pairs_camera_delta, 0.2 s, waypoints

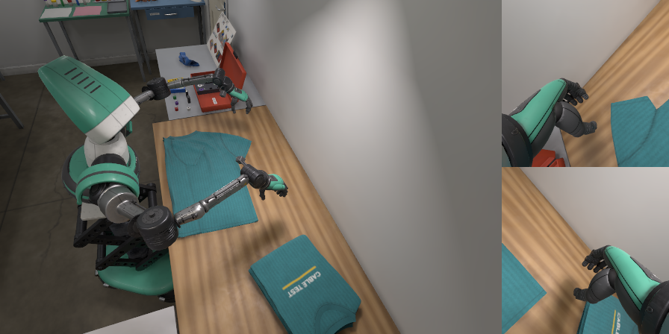R 77 107 1107, -3 67 74, 83 -40 40, 50, tips 15 14 125, 21 79 125, 4 80 125, -12 80 122, -28 82 109. L -52 -293 1456, -3 64 77, -100 2 -6, 51, tips 15 -14 125, 21 -80 126, 4 -80 125, -12 -81 122, -27 -82 110. Base. Camera 1100, 4 -67 -74

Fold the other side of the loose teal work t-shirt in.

R: position x=-7 y=+8 z=+13 rotation rx=+0.0 ry=-4.4 rz=-5.5 grip=-2 thumb thumb_x=+0 thumb_y=+1 thumb_z=+0 index index_x=+0 index_y=+0 index_z=+0 middle middle_x=+0 middle_y=-1 middle_z=+0 ring ring_x=+0 ring_y=+0 ring_z=+0 little little_x=+0 little_y=-1 little_z=+0 | L: position x=+2 y=+13 z=+11 rotation rx=+0.2 ry=+3.9 rz=+3.9 grip=-1 thumb thumb_x=+0 thumb_y=+0 thumb_z=+0 index index_x=+0 index_y=+1 index_z=+0 middle middle_x=+0 middle_y=+0 middle_z=+0 ring ring_x=+0 ring_y=+1 ring_z=+0 little little_x=+0 little_y=+0 little_z=+0 | base forward=+0 left=+0 turn_left=+0.0
